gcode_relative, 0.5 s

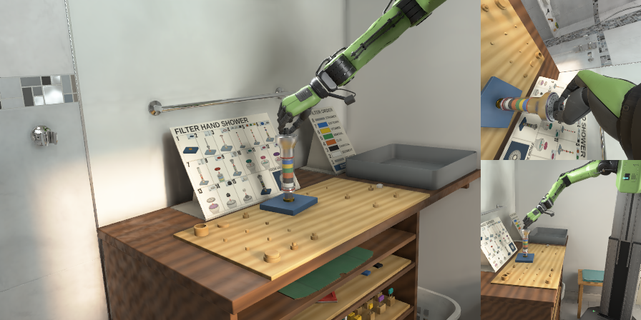R 396 -578 245, 14 -61 -78, 98 22 0, 10, tips 15 30 124, 15 65 125, 7 43 69, -10 41 61. Base. Camera 880 569 427, -28 -94 -21, -95 29 -6

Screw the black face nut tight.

G91 G1 X2.1 Y-0.9 Z-0.1 A1.1 B0.0 C-36.8 S0.0
M100 (middle) 0.1 0.1 -3.4
M100 (ring) 0.0 1.0 -3.2
